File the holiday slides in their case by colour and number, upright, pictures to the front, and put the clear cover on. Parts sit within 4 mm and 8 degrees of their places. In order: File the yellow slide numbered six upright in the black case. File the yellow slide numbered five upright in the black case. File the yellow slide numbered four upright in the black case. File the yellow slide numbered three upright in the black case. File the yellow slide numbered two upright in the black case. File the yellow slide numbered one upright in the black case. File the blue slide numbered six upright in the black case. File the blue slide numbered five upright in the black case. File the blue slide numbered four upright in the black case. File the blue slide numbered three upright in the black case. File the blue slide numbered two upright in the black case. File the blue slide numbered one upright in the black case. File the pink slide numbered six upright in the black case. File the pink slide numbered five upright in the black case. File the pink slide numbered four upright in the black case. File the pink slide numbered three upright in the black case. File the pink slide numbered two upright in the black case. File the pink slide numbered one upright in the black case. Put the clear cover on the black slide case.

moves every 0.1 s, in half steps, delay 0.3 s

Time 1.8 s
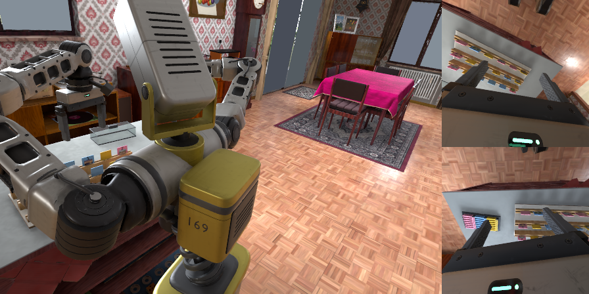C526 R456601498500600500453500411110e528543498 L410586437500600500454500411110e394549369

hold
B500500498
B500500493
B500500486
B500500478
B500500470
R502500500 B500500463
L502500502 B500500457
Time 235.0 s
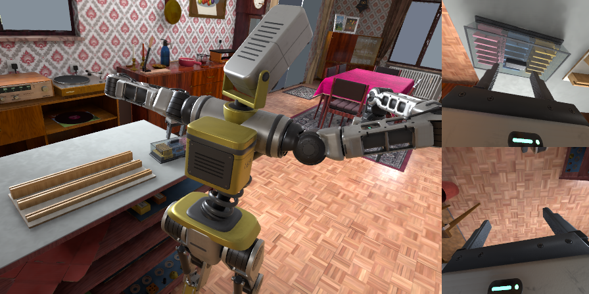C526 R636601473500600500413500549110e634543401 L458641564483597520425500434066e409572515

L515450467
L511468476
L506484487
hold
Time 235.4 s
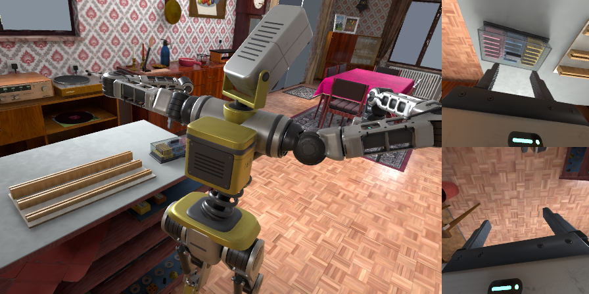C526 R636601473500600500413500549110e634543401 L460626559483597520425500434066e407570512

hold
hold
hold
hold
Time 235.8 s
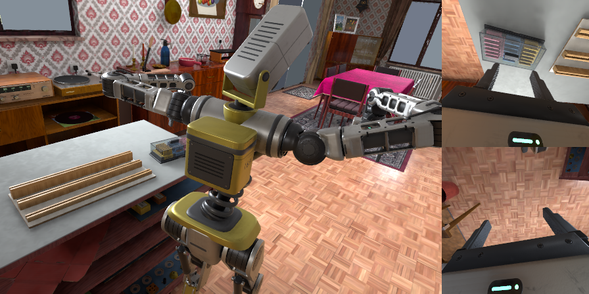C526 R636601473500600500413500549110e634543401 L462622556483597520425500434066e407570512

hold
hold
hold
hold
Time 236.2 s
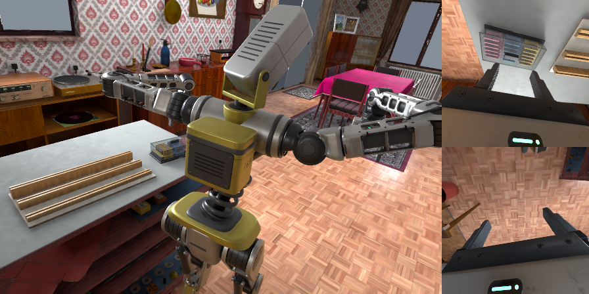C526 R636601473500600500413500549110e634543401 L462622556483597519425500434066e407570512

hold
hold
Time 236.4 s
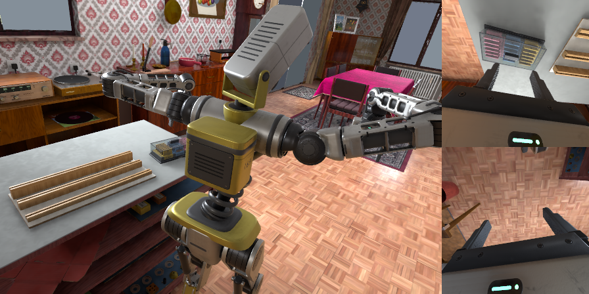C526 R636601473500600500413500549110e634543401 L462622556483597519425500434066e407570512

hold
hold
hold
hold
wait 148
done
